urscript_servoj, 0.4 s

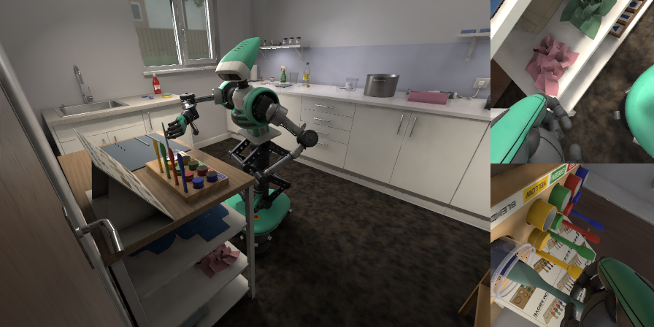R joints 100 11 -89 97 14 -43 -6, 591 203 1003, 97 11 -23, -12 99 -1, 1, tips 18 34 106, 18 56 108, 7 44 64, -10 43 56, -22 42 51. L joints -42 28 9 117 25 -52 7, 173 334 515, -43 0 -90, -90 0 43, 12, tips 17 -28 107, 18 -67 108, 6 -43 74, -10 -40 66, -22 -39 59. Torso joints 167. Base. Camera 669 1226 1347, -38 -80 -46, -90 44 -3
servoj([1.7374, 0.1914, -1.5475, 1.6937, 0.2503, -0.7514, -0.1103]) # right
rq_move(251) # right
set_thumb([0.018, 0.034, 0.106]) # right
set_index([0.018, 0.056, 0.108]) # right
set_middle([0.007, 0.044, 0.064]) # right
set_ring([-0.010, 0.043, 0.056]) # right
set_little([-0.022, 0.042, 0.051]) # right
servoj([-0.7386, 0.4950, 0.1642, 2.0485, 0.4381, -0.9053, 0.1178]) # left
rq_move(223) # left
set_thumb([0.017, -0.028, 0.107]) # left
set_index([0.018, -0.067, 0.108]) # left
set_middle([0.006, -0.043, 0.074]) # left
set_ring([-0.010, -0.040, 0.066]) # left
set_little([-0.022, -0.039, 0.059]) # left
set_torso([0.167])
set_base([0.000, 0.000, 0.0000])

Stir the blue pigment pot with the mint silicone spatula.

servoj([1.7227, 0.2304, -1.5392, 1.7974, 0.2296, -0.8144, -0.0983]) # right
rq_move(255) # right
set_thumb([0.017, 0.037, 0.104]) # right
set_index([0.019, 0.051, 0.105]) # right
set_ring([-0.010, 0.043, 0.057]) # right
set_little([-0.021, 0.042, 0.051]) # right
servoj([-0.7376, 0.4955, 0.1640, 2.0475, 0.4391, -0.9058, 0.1176]) # left
set_index([0.017, -0.067, 0.108]) # left
set_little([-0.021, -0.039, 0.059]) # left
set_base([0.000, 0.000, -0.0005])
